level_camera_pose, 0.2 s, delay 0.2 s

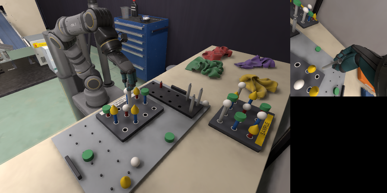R -60 277 418, 0 100 0, 65 0 -76, 8, tips 13 29 105, 20 49 105, 5 49 105. Base. Camera 514, -1 61 79, 100 1 0
R485569354500600500565500424008t500500500i500500500m500500500 B500500500

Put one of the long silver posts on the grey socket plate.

R478588350500600500564500423000t500505499i499497499m501498499
